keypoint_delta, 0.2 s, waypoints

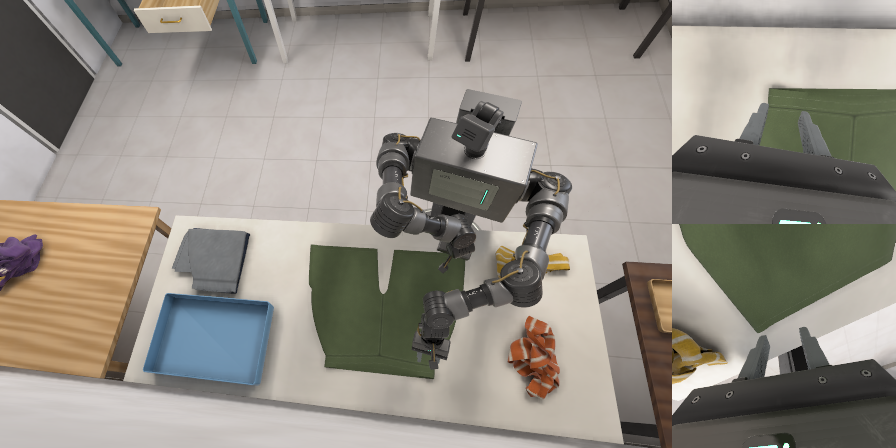R 265 1362 507, 3 96 26, -92 -7 37, 43. L 141 1353 123, -5 92 -38, -95 8 31, 43. Base. Camera 2270, -11 90 43, 99 12 0

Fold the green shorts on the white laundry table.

R526519497504496515498500498 L500524493496495488500501501 B500500499
